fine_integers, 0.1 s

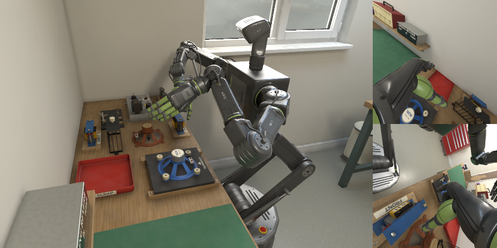R 343 -104 132, 35 13 -93, -42 91 -3, 72, tips 15 -13 123, 15 106 123, 6 44 74, -10 40 66, -21 39 60. L 499 173 322, 66 -51 -56, -61 -79 1, 96, tips 15 12 123, 21 -106 124, 4 -106 125, -13 -107 122, -28 -104 102. Base. Camera 625 978 698, -24 -84 -49, -96 27 2
34341,-10446,13198,-6066,26915,775,7226,1532,-1253,12293,1549,10577,12335,639,4371,7398,-1007,4045,6609,-2124,3885,5951,49919,17277,32185,23980,-8056,12750,9600,1504,1196,12309,2111,-10565,12424,399,-10618,12530,-1256,-10691,12154,-2816,-10436,10222,0,0,0

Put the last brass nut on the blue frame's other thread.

34391,-10571,13801,-5674,27041,943,6673,1532,-753,12393,1549,9777,12536,639,4397,7395,-1011,4050,6629,-2104,3920,5866,49894,17276,32196,23985,-8071,12764,9600,1502,1195,12310,2112,-10563,12425,399,-10616,12531,-1257,-10692,12153,-2816,-10435,10223,3,-5,0
